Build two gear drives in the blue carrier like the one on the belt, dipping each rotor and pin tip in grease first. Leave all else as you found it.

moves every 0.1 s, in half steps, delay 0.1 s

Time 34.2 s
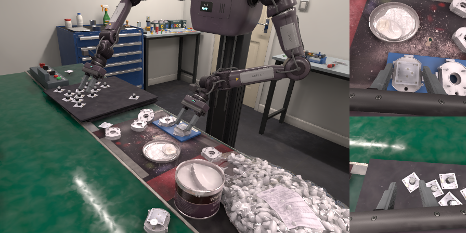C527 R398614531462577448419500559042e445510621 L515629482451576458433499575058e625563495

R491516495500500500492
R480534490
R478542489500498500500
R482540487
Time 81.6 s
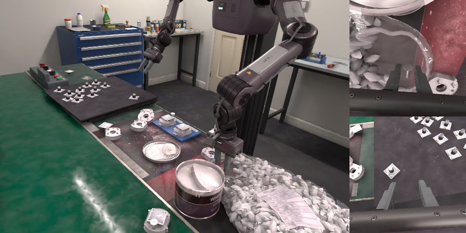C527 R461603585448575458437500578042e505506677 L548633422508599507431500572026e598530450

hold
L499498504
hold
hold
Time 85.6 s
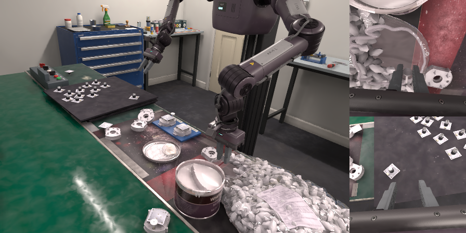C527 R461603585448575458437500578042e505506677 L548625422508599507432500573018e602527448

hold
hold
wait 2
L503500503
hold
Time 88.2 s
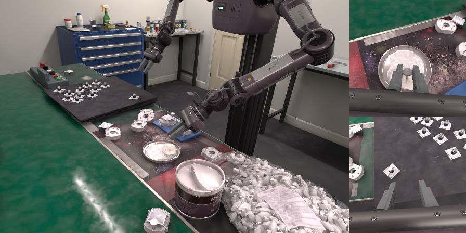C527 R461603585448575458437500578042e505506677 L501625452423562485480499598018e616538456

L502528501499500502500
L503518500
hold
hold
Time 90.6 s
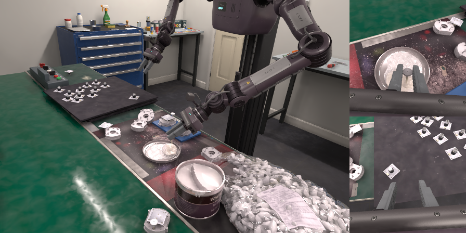C527 R461603585448575458437500578042e505506677 L502623455421560484481500598018e619537456

L553476589496500523500
L558478601495500527500
L558478601495500527500
L550484589495500524500
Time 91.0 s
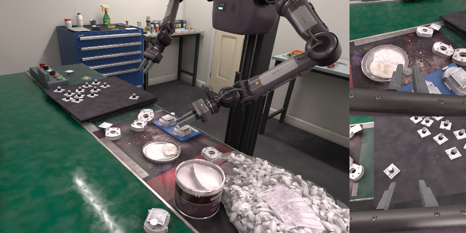C527 R461603585448574458437500578042e505506677 L513618475412545483481500598018e627539461

L540494570496500520500
L524514542498500511500
L511528518499500504500
L503522503
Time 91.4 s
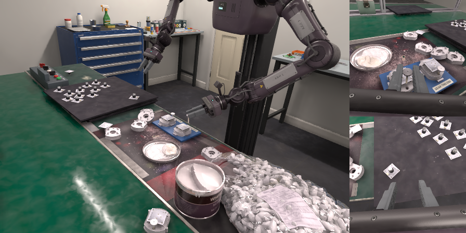C527 R461603585448574458437500578042e505506677 L520618487408534482481500598018e629546467

hold
hold
L502498501
hold
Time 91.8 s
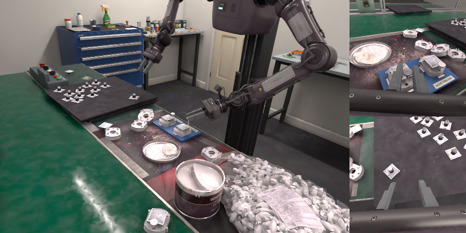C527 R461603585448574458437500578042e505506677 L521621487408534482481500598018e629546467

hold
hold
hold
hold
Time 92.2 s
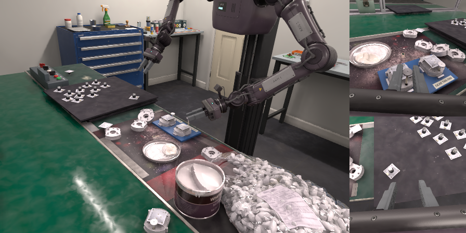C527 R461603585448575458437500578042e505506677 L520621487408534482481500598018e629546467

hold
hold
hold
hold
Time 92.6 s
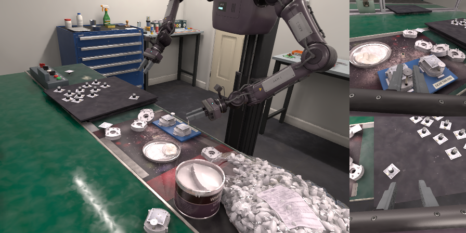C527 R461603585448575458437500578042e505506677 L520621487408534482481500598018e629546467

hold
hold
hold
hold
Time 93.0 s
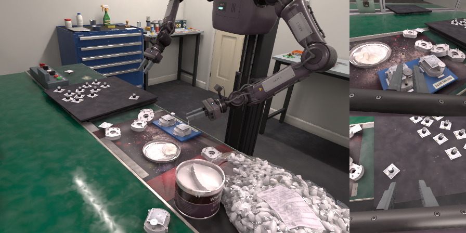C527 R461603585448575458437500578042e505506677 L520621487408534482481500598018e629546467

hold
hold
hold
hold
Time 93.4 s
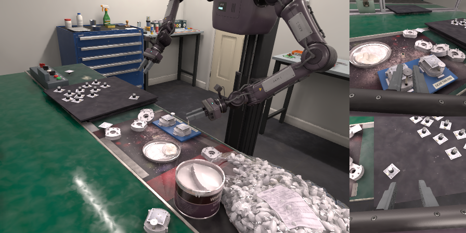C527 R461603585448575458437500578042e505506677 L520621487408534482481500598018e629546467

hold
L503504500
L504508501
hold
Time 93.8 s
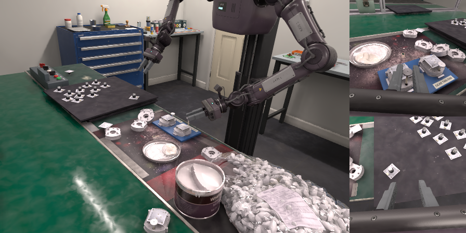C527 R461603585448574458437500578042e505506677 L521621487408534482481500598018e629547468

hold
hold
hold
L501498498
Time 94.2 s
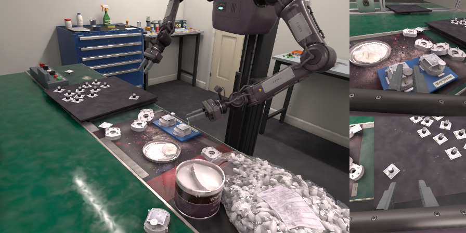C527 R461603585448574458437500578042e505506677 L521622487408534482481500598018e629547468

L503498497
hold
L501500498
hold
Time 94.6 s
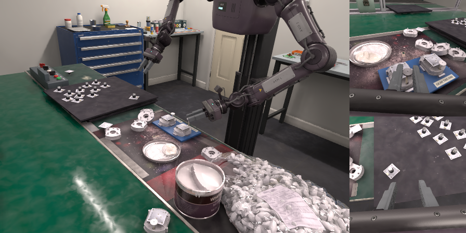C527 R461603585448574458437500578042e505506677 L521622487408534482481500598018e629547468

hold
hold
hold
hold
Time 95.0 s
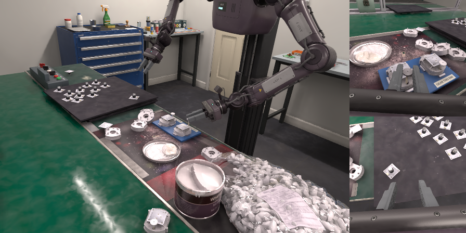C527 R461603585448575458437500578042e505506677 L521622487408534482481500598018e629547468

L502498501
hold
hold
hold
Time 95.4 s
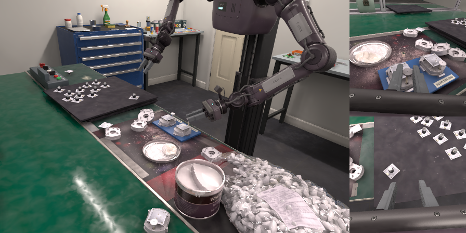C527 R461603585448575458437500578042e505506677 L521622487408534482481500598018e629547468

hold
hold
L502502501
hold
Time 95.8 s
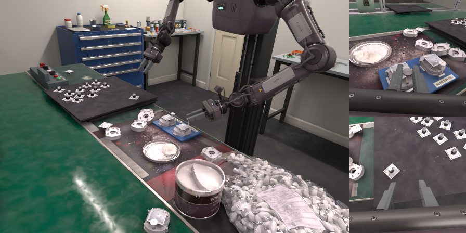C527 R461603585448574458437500578042e505506677 L521622487408534482481500598018e629547468

L500504500
L500504500
L500504500
L502506501
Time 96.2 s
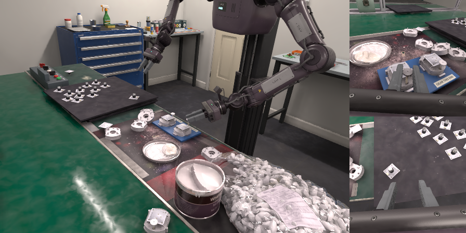C527 R461603585448574458437500578042e505506677 L520622487408534482481500598018e628547468

hold
hold
hold
hold
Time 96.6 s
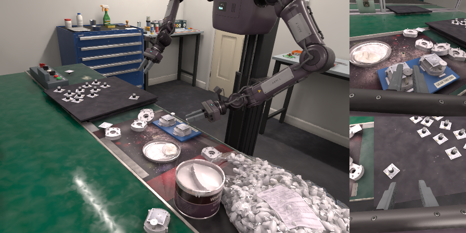C527 R461603585448574458437500578042e505506677 L520622487407533482481500598018e628548469

L504500501
L504496501
L504490501
L503488500
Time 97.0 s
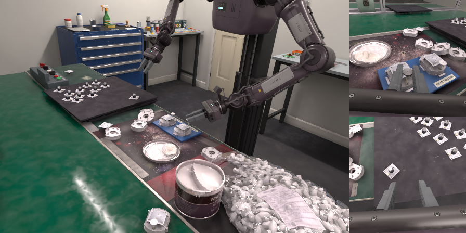C527 R461603585448575458437500578042e505506677 L520622487408534482481500598018e629547468

L503492500
hold
hold
hold
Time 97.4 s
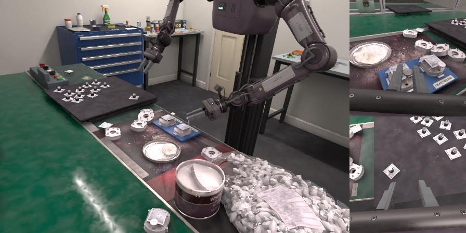C527 R461603585448575458437500578042e505506677 L521621487408534482481500598018e629546467

hold
hold
hold
hold
hold
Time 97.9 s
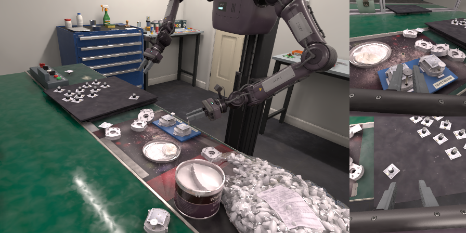C527 R461603585448575458437500578042e505506677 L521621487408534482481500598018e629546467

hold
hold
hold
hold
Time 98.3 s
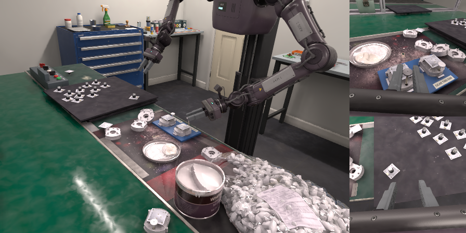C527 R461603585448575458437500578042e505506677 L521621487408534482481500598018e629546467

hold
hold
hold
hold
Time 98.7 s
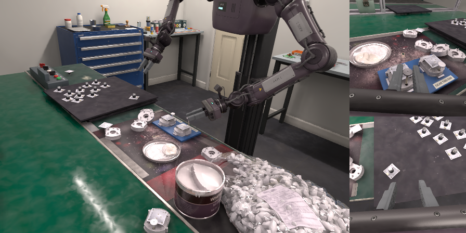C527 R461603585448574458437500578042e505506677 L520621487408534482481500598018e629546467

L504504501
L504506501
L504504501
hold
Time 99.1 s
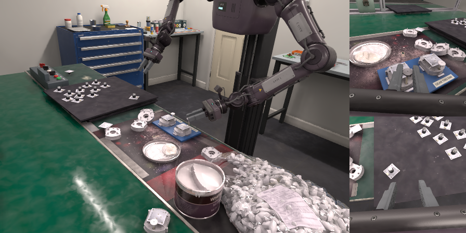C527 R461603585448574458437500578042e505506677 L521622487408534482481500598018e629547468

hold
hold
hold
hold
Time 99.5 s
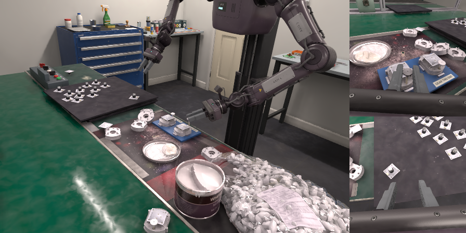C527 R461603585448575458437500578042e505506677 L521622487408534482481500598018e629547468

L500502500
L498502499
L498502499
L498504499
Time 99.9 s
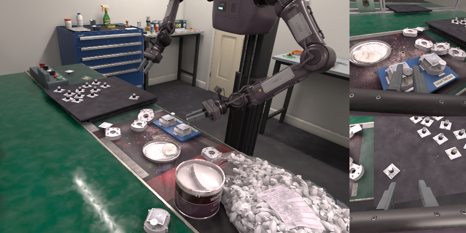C527 R461603585448575458437500578042e505506677 L520622487408534482481500598018e628547468

L500504500
L502506501
hold
hold
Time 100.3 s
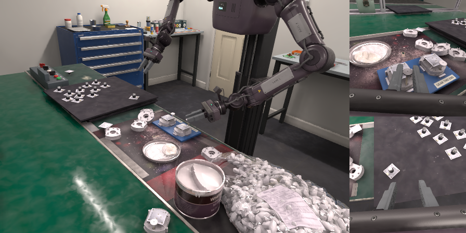C527 R461603585448574458437500578042e505506677 L520622487407533482481500598018e628548469

L504506501
hold
hold
L504500501
